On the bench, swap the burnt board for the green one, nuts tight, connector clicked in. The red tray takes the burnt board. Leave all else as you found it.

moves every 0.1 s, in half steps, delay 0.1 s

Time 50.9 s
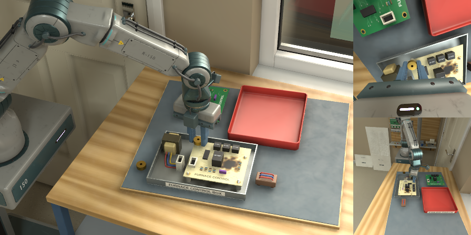C542 R499770525501600500595499470024e422669519

R499504494500388502500
R499504494499388502500
R499504494498388500500
R499504494500388500500
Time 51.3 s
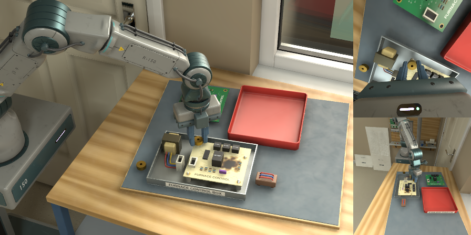C542 R499770525501600500588499547024e422671512

R499504494500390500500
R499504496500390500500
R499504496498390500500
R499504496498396500500
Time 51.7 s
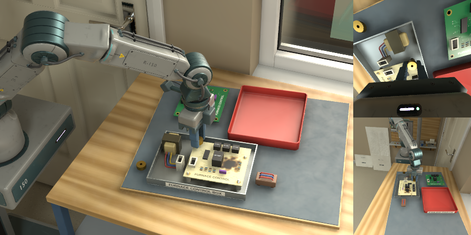C542 R499770525501600501529499596024e421674505

R499504496498432500500
R499504496500472502500
hold
hold
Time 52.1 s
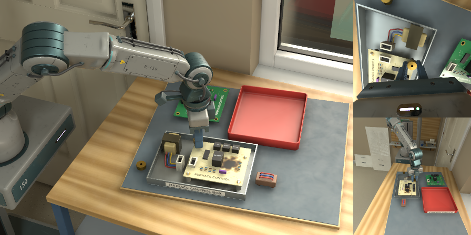C542 R499770525501600501489499599024e421675502

R500500500500500500500
hold
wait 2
R499502496500546500510
R499504496500590500500
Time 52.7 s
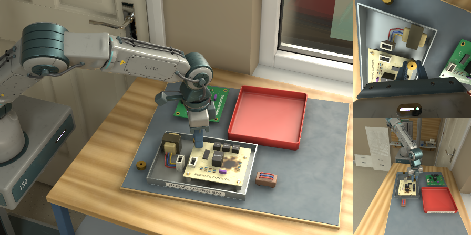C542 R499770525501600501499499600032e421675503

R500504498500612500500
R500502500500612500500
R500498500500612500500
R500498500500612500500
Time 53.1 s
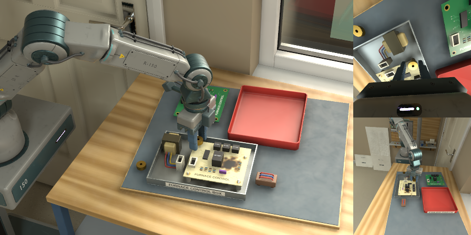C542 R499770524501600501570499571034e422672510

R500498500500610500500
R500500500500610500500
R500500500500612500500
R500500500500612500500
